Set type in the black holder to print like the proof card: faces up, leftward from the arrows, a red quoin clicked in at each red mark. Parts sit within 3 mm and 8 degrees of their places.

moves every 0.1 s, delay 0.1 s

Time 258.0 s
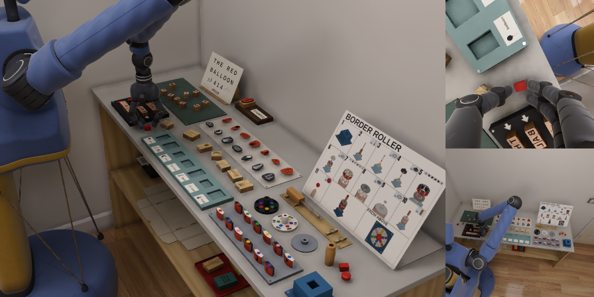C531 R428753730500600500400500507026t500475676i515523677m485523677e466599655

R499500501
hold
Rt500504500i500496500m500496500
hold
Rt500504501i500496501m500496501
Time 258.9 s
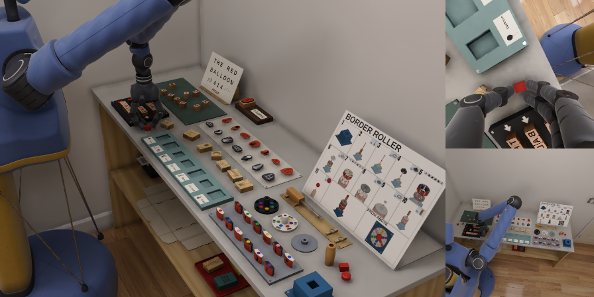C531 R428753730500600500400500507018t500479677i515520678m485519677e467599656

hold
Rt500506498i500493498m500496499
hold
hold
R499492500
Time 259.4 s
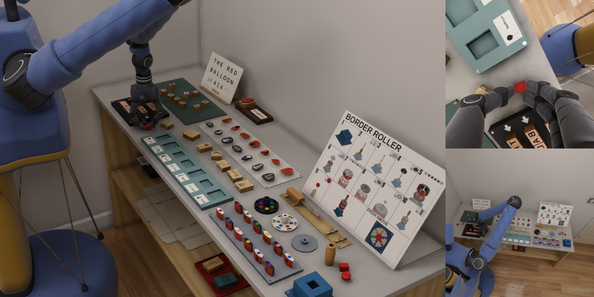C531 R428753730500600500400500507014t500481675i515520678m485515676e467599656

R499485500i500492497
R499479501e491486487
R498477501e490485488
R495482505e492489495
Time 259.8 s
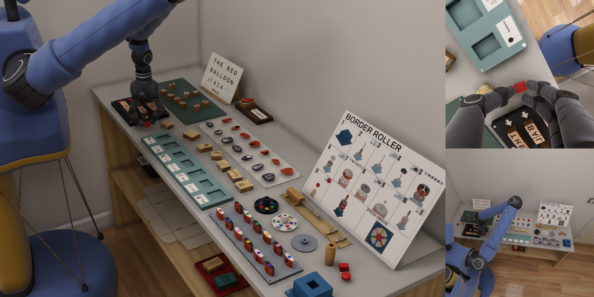C531 R428747730501600500400500507014t500481676i515520678m485514676e463593652

R492488511500499500500e495493506
R486493522499498501500e496496522
R479493532499498501500e495496534
R472496541499497501500e493498547
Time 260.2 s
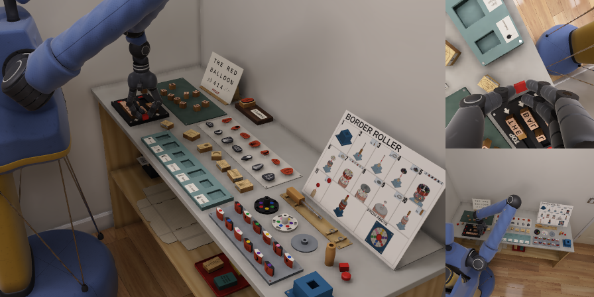C531 R424742736500600500400500505014t500481676i515520678m485514676e460590661

R468497546500496501500e491500553
R466499549500496501500e490502556
R466499549500496501500e488504554
R466499549500496501500e486505552
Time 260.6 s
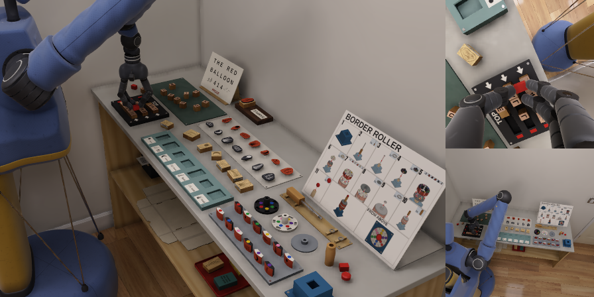C531 R411742755499600498400499500014t500481676i515520678m485514676e455590685

R467499548500496501500e485505549
R470501544501497500500e486507545
R474504538501497500500e488509539
R481506527e492509528
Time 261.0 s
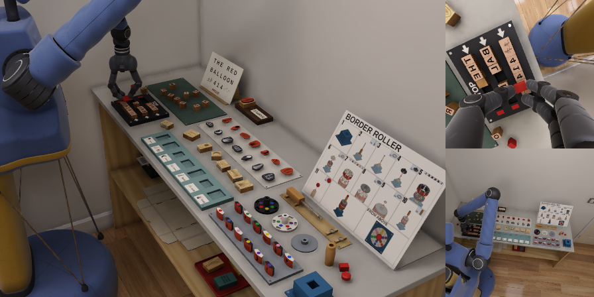C531 R399742773498600498400498495014t500481676i515520678m485514676e449591701

R487506518500498501500
R493510508
R498513503
R500509500
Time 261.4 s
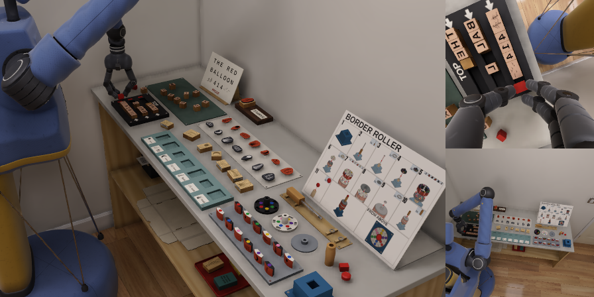C531 R393745781498600497400498492014t500481676i515520678m485514676e446594711

hold
hold
hold
hold
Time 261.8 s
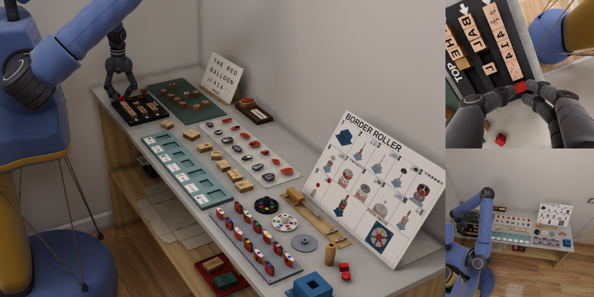C531 R394748781498600498400497492014t500481676i515520678m485514676e447596712

hold
R499500498501501501500
R500500496501502501500
R501501496501501501500
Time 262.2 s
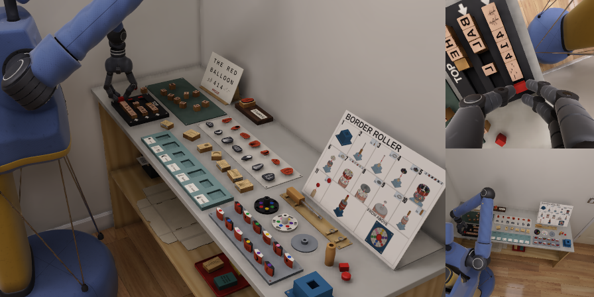C531 R394748780497600499400497493014t500481676i515520678m485514676e448596711

R501502497
R499502499
R498502501
R498503501
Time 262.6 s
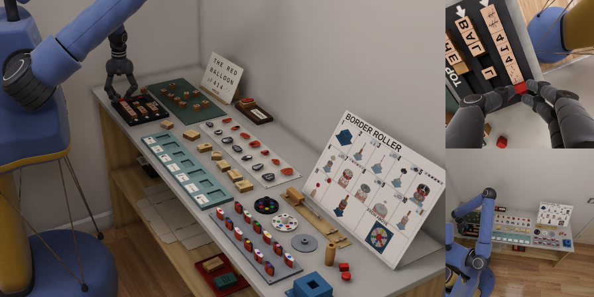C531 R394749779496600499400496494014t500481676i515520678m485514676e450598709

R499503501t500503500i500493498
Rt500501500i500498499
R499500500t500499500i500501500m500501500
Rt500498499i500502500m500502500
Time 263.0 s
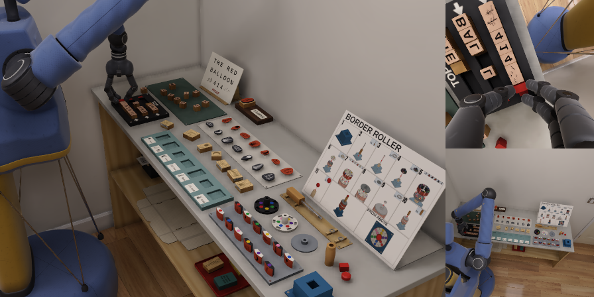C531 R394750780496600499400496494015t500480676i515521678m485514676e450599710

Rt500498499i500502500m500503500
Ri500502500
Rt500499500m500502500
Rt500499501i500501500m500504501
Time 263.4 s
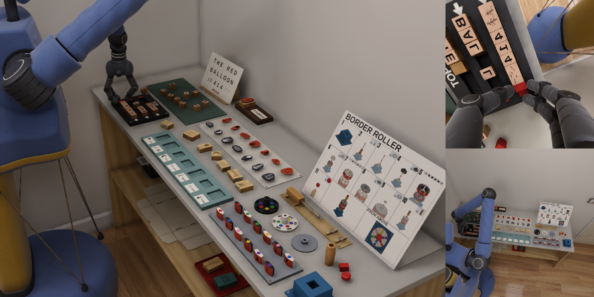C531 R394750780496600499400496494019t500478675i515523678m485517676e450599710

Rt500498501m500505502
hold
Rm500503501
R499498501t500499500
R499489501e497492495
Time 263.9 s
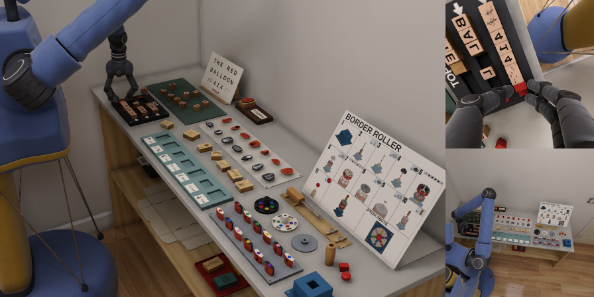C531 R394750780496600499400496494024t500476676i515524678m485522678e450599710

R498481500m500501500
R490483497500500502500
R482492495500500505500
R483499496
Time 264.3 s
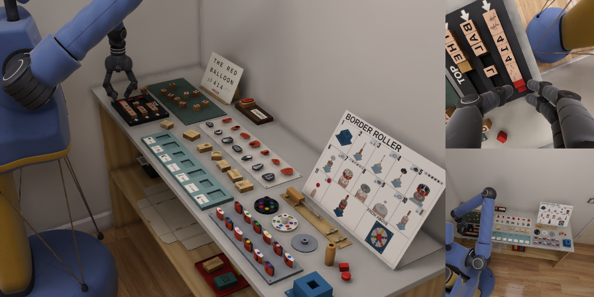C531 R391744779494600499400494494025t500476676i515524678m485523678e450596707

R488503498500500502500
R493506499
R497509500
R499509500e502506504
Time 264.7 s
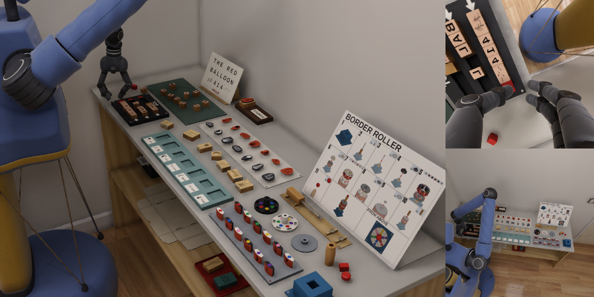C531 R387746778491600500401491494025t500476676i515524678m485523678e451597708

R499508500e501505504
R498509500t500498501e502506505
R498510500t500497502
R498510500t500496503
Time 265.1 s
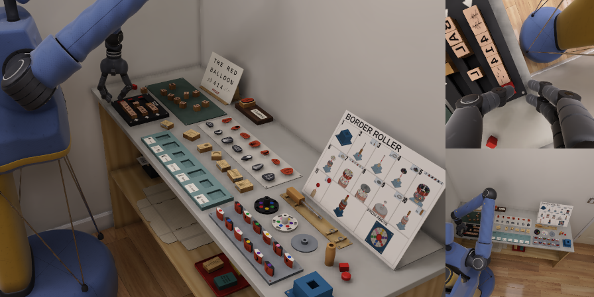C531 R388748778492600500400492494022t500478674i515524678m485523678e450598709

hold
Rt500495504
Rt500494504
hold
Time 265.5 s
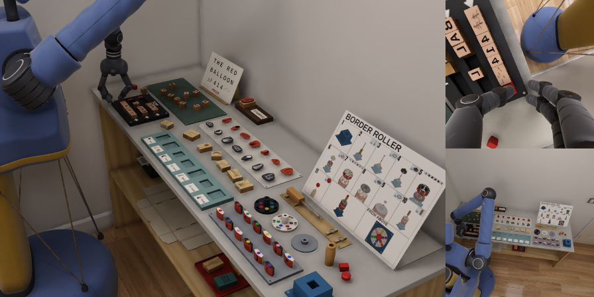C531 R388748778494600500400494494022t500478675i515524678m485523678e449598710

R497505499t500493504
R497499499t500492505
R498492500
R499487500t500492503i500501500m500502500
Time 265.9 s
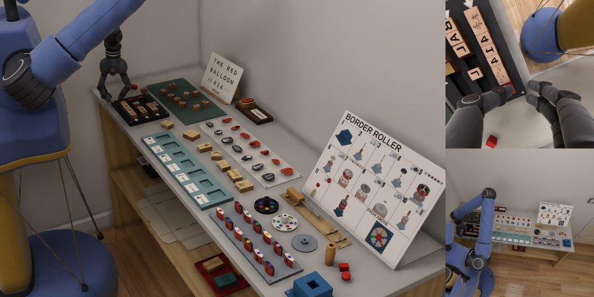C531 R387747778493600500400493493025t500475678i515524678m485523678e450597710

R502486504t500497500
R505490509500500500500t500502498
R511493519500500499500t500504497e495496504
R517494529500499498500
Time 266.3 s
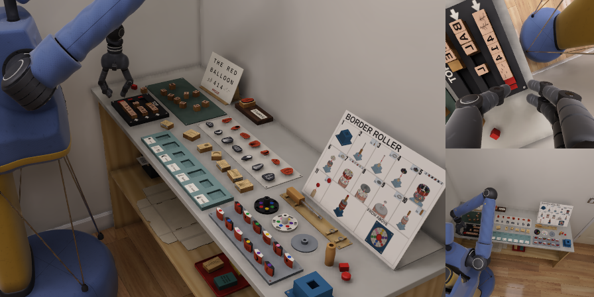C531 R390742782492600500401492494030t500472678i515524678m485525678e449595707

R523497537500498497500
R527500542500498497500
R529502544501498497500e490505521
R528502543501498496500e488504523
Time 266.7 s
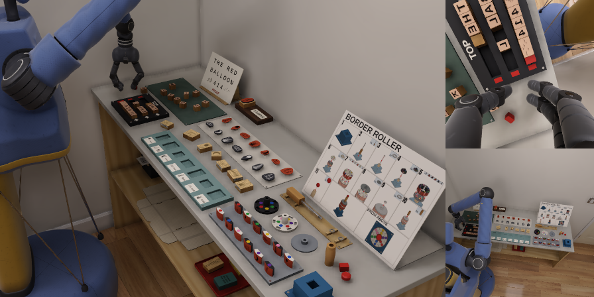C531 R400742796495600499401495491028t500474677i515525678m485525678e446596713

R525504539e488506523
R521506535501499497500
R516508525501499497500
R510507516
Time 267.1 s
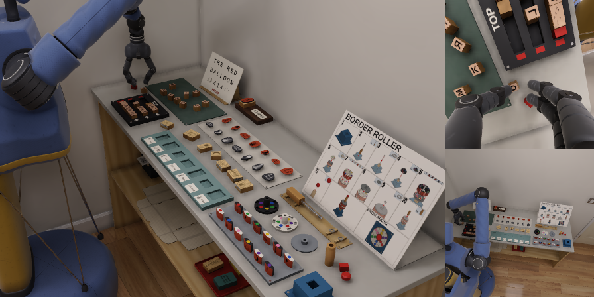C531 R411744812499600499401499489028t500474677i515524678m485525678e441599724

R504507507
R501506502
R500503500
hold
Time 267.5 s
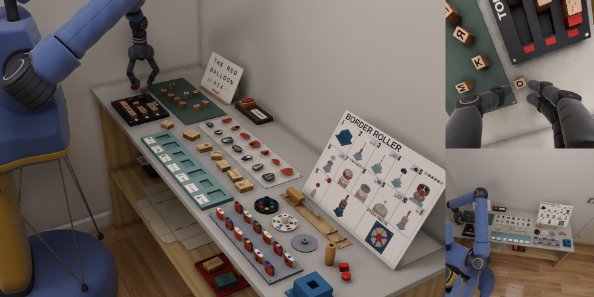C531 R413747814500600500401500489028t500474677i515524678m485525678e441601726

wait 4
R499499499
hold
R499499499
hold
hold
R499499500500499500500
R499501500500496500500
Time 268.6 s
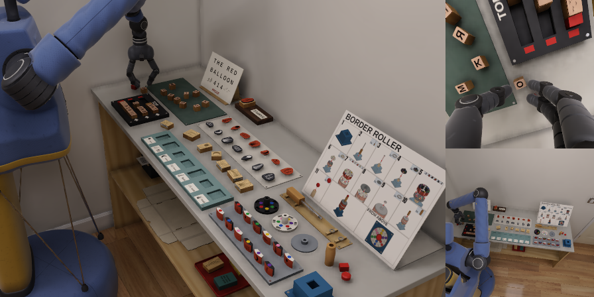C531 R413747814500600500401500489028t500474677i515524678m485525678e441601726

R499503500500493500500
R499504500
R499504500500498500500
R499505499
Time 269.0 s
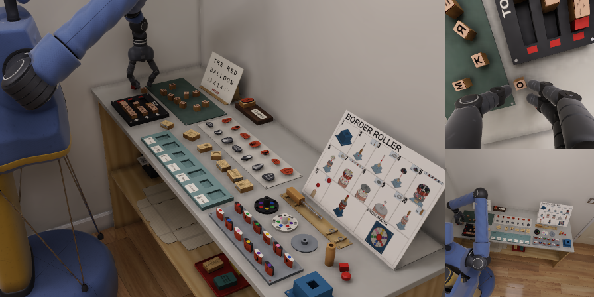C531 R413749814500600500402500482028t500474677i515524678m485525678e441601726

R499505499
R499505500
R499505500
hold
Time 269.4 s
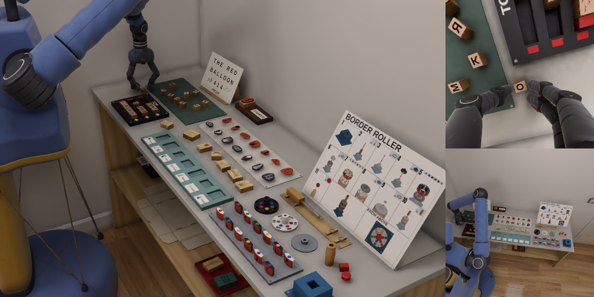C531 R413751814500600500402500482028t500474677i515524678m485525678e442603727

hold
Rt500504500i500495500m500496500
Rt500505500m500495500
Rt500505500i500495500m500495500
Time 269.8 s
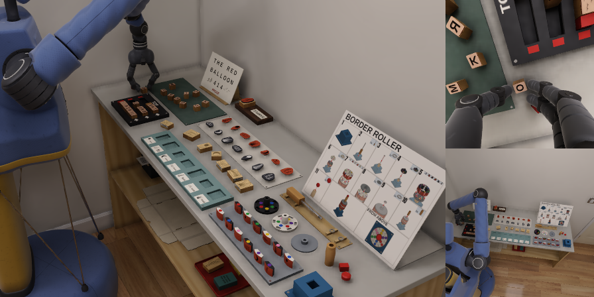C531 R413752814500600500402500482023t500476677i515522678m485522678e442603727

Rt500505500i500496500m500495500
Rt500503499i500497499m500498499
Rt500505498i500495498m500497499
Rt500507497i500493497m500496498
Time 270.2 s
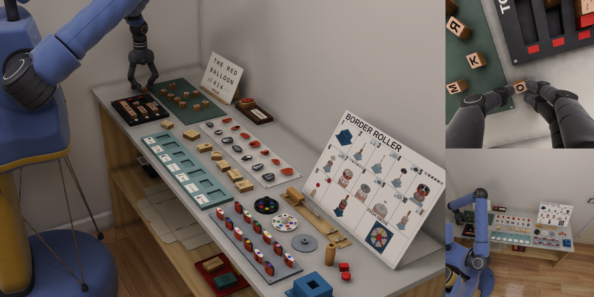C531 R413752814500600500402500482017t500479677i515520678m485518678e442603727

Rm500497499
Ri500492498m500497499
hold
hold
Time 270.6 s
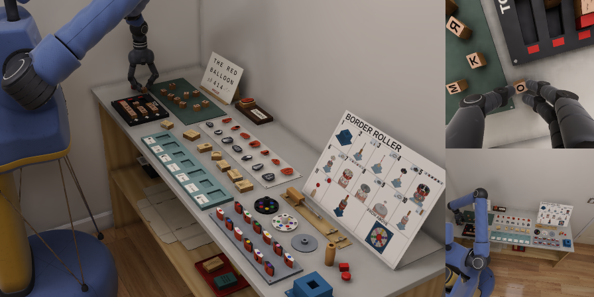C531 R413752814500600500402500482014t500481676i515520678m485515676e442603727

R499493500
R499486500e496490496
R500479500
R499476498
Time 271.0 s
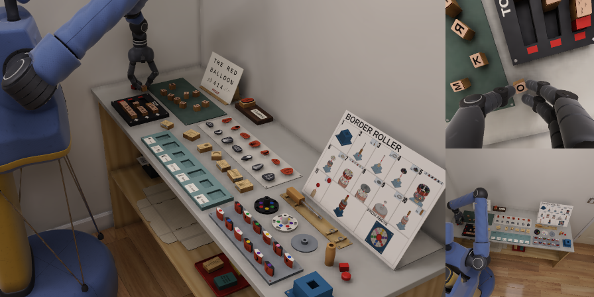C531 R413747814500600500402500482014t500481676i515520679m485515676e440599726

R498481492
R497487483500501500500
R494492466499503501500
R492493450499505501500e516491466
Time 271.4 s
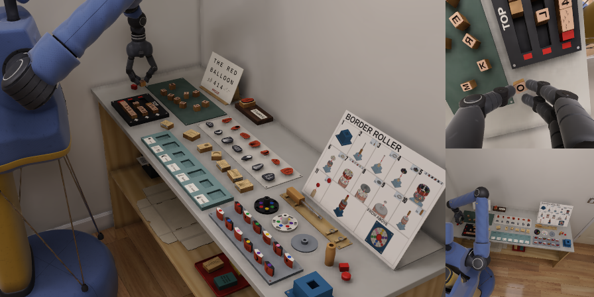C531 R411741807499600500401499484014t500481676i515520679m485515676e442595719

R490497440499506501500e518491461
R490501440498506502500e518495463
R491505453498505502500
R494507469
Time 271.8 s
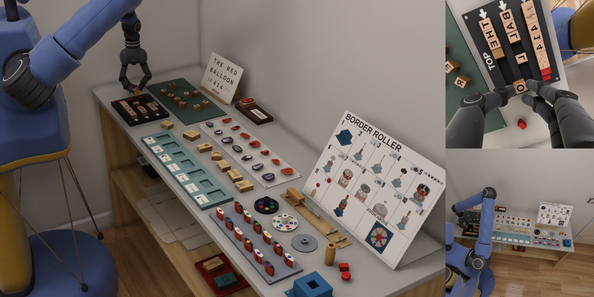C531 R408741785498600499400498491014t500481676i515520679m485515676e447592706

R496511486
R498513496
R499509501499501500500
Ri500491497m500499500
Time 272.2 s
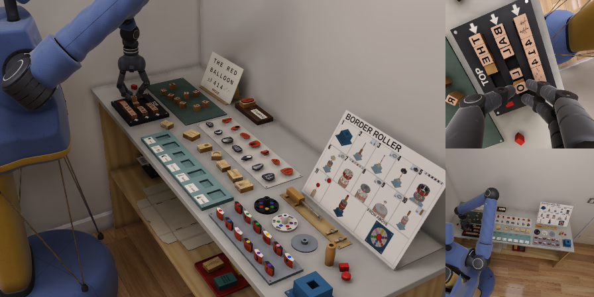C531 R407746780497600498400497493014t500481676i515520679m485515676e451595703

hold
hold
R499500500499500500500
R500501500497500501500
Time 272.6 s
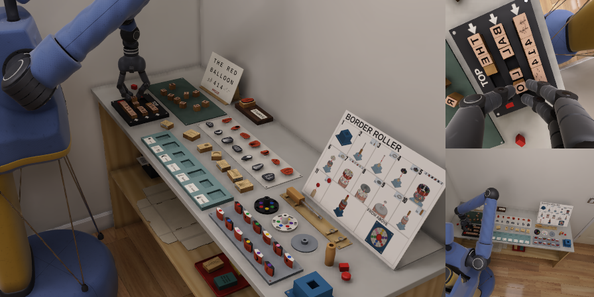C531 R407746780497600498400497493014t500481676i515520678m485514676e451595704

R500502499
R500503499
R500504499
R500504499
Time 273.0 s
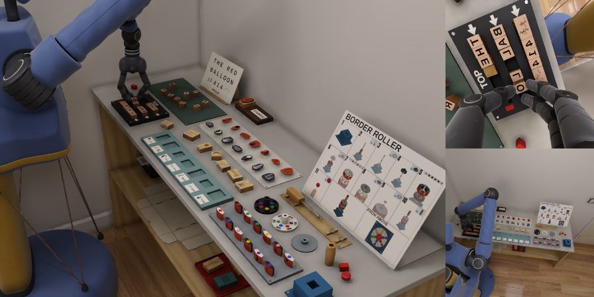C531 R408748779496600496400496493014t500481676i515520678m485514676e452597705

R500503499
R500502498
R500501497
R501500496
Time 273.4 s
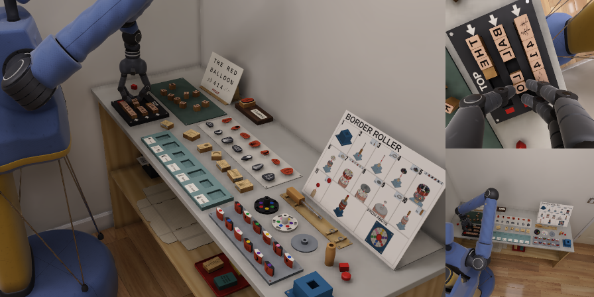C531 R408749778496600496400496493013t500481676i515520678m485514676e452597704

R502499496e500498497
R502499495
R502499495
R502499495
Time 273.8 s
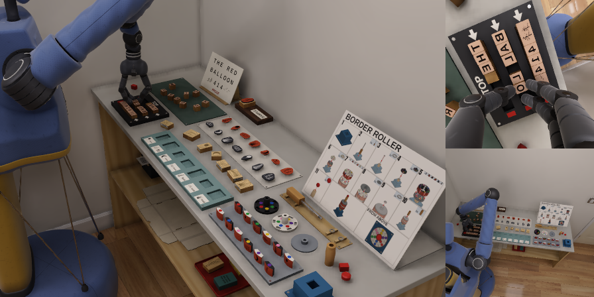C531 R409749776496600496400496493013t500481676i515520678m485514676e452596703

R502499496
R502499496
R502499495
R502499495t500505499i500490496
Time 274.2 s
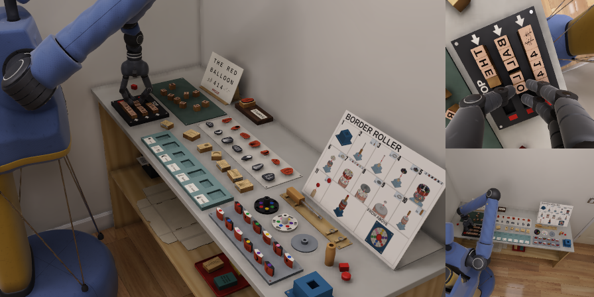C531 R410749774496600496400496493013t500481676i515520678m485514676e453596701

R502500495
R501500496t500503499i500494498
Rt500501499i500500501
Rt500499499i500502500m500501500
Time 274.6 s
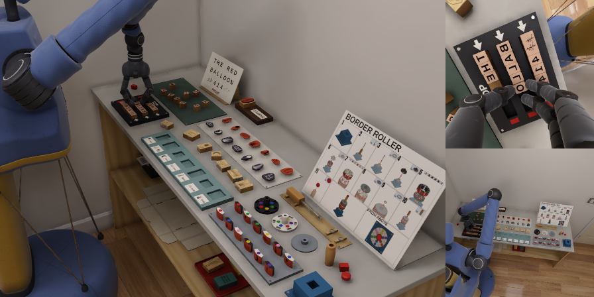C531 R412749772496600496400496493014t500480676i515520678m485514676e454596699

Rt500498499i500503500m500503500
Rt500497500i500503499m500504500
Ri500502500
Rm500504501
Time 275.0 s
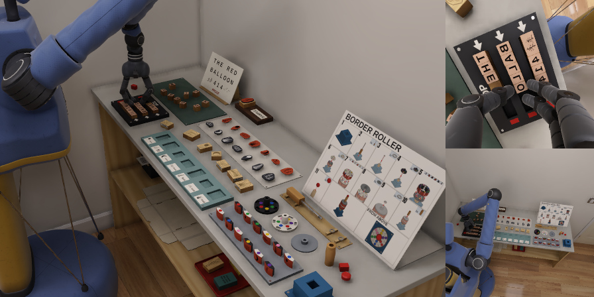C531 R412749772496600496400496493019t500478676i515523678m485516676e454596699

Rm500505501
Rt500499501
Rm500503501
hold
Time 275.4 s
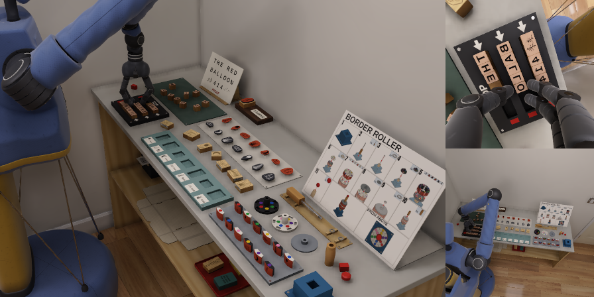C531 R412749772496600496400496493024t500476677i515523678m485522677e454596699

hold
R499495501
R499490501
R499486500
R500485500t500498500i500501500m500502500
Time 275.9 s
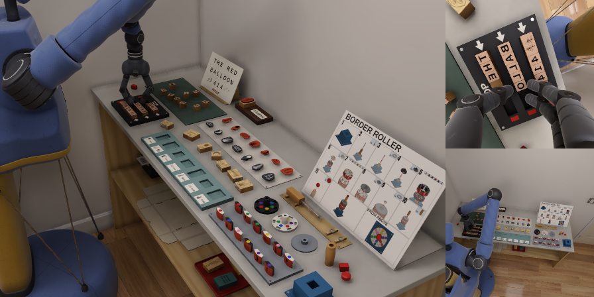C531 R412747772496600496400496493024t500476677i515524679m485522678e454595698

R504487504500501500500e496493495
R510491508
R521494514500502499500
R533495520501503498500
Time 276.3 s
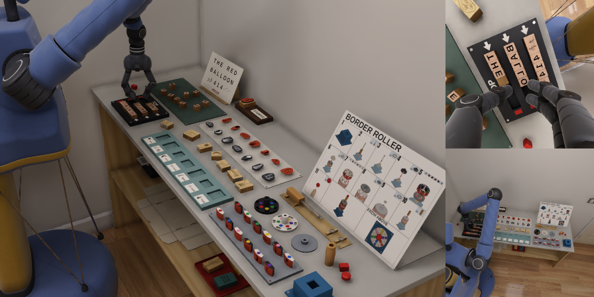C531 R416742775497600496400496495027t500474677i515524679m485524678e453592695

R543498526502504498500e504506502
R548501529502504498500e504508506
R545504529502504498500e505511509
R540507525502504498500e505513509
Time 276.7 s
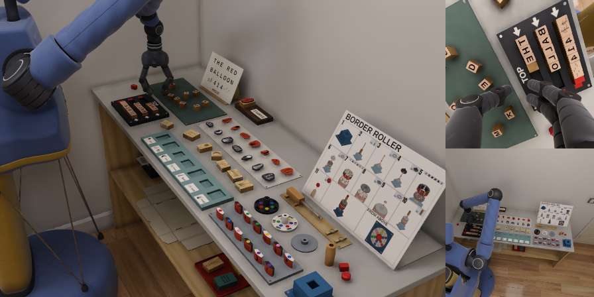C531 R433742785498600498400498500027t500474677i515524679m485524678e454594696

R529508518502503498500
R519507512
R508505506
hold
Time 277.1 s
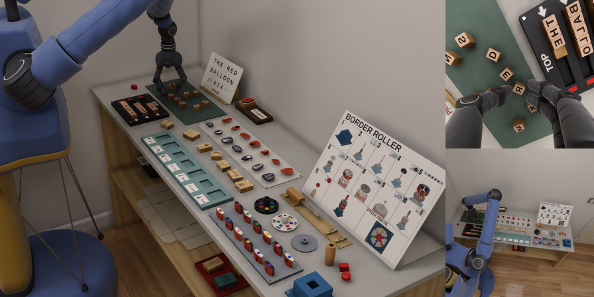C531 R445746792499600500400499503027t500474677i515524679m485524678e456599700

hold
hold
R499500500
hold
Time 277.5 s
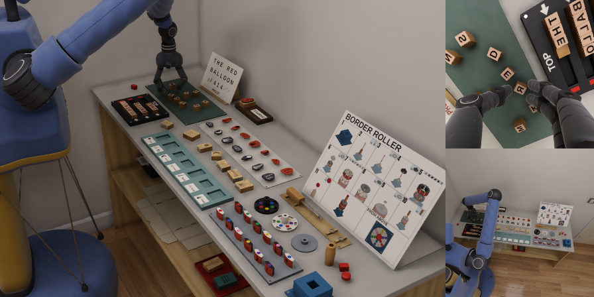C531 R445746792500600500400500503027t500474677i515524679m485524678e456599700

hold
hold
R498499501
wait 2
R499499501
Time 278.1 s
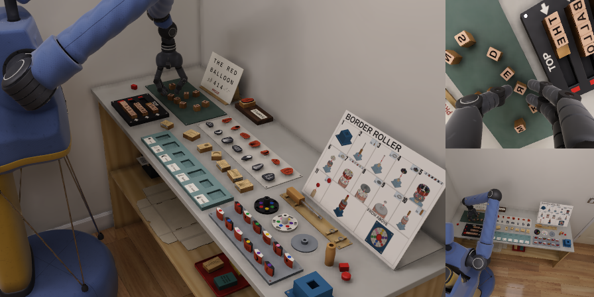C531 R445746792500600500400500503027t500474677i515524679m485524678e456599700

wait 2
R499500501
R499502501
R499503501
R499504500
R499505500
